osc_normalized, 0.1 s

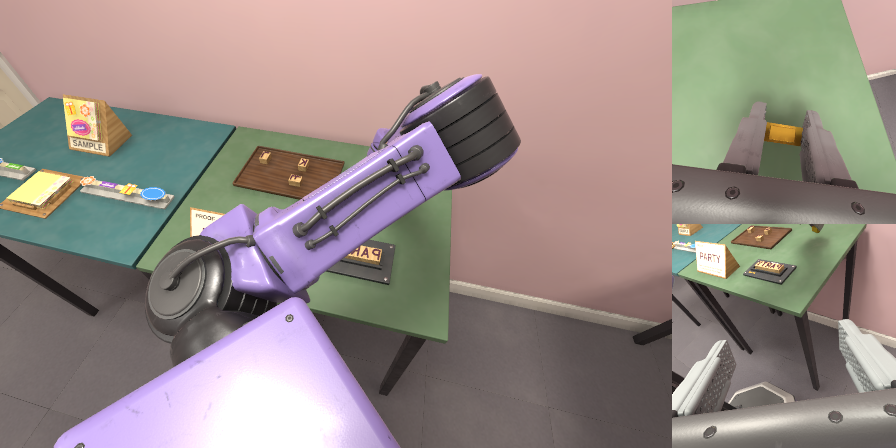R 335 -187 1110, 13 90 -43, 98 -17 -6, 94. L 593 469 912, 57 19 -80, 32 -95 0, 33. Base. Head 56 52. Camera 92 62 1492, 34 51 -79, 83 -56 0

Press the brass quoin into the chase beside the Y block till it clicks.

[0.000, 0.000, 0.000, 0.000, 0.000, 0.000, -1.00, -0.062, 0.004, -0.001, 0.001, 0.005, 0.226, 0.46, 0.000, 0.000, 0.000, 0.000, 0.000]
